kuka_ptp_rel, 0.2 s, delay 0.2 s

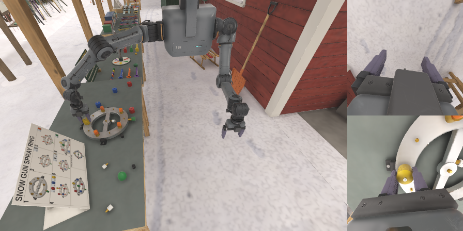R joints 97 44 140 62 40 27 136, 328 -734 63, -1 0 -100, -29 96 0, 38. L joints 20 -1 -6 83 4 -103 2, 542 206 48, 0 0 -100, 0 -100 0, 94. Torso joints 523. Base. Camera 1157 -175 832, -73 4 -69, 8 100 -3

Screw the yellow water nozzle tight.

R: GRIP(49.2)
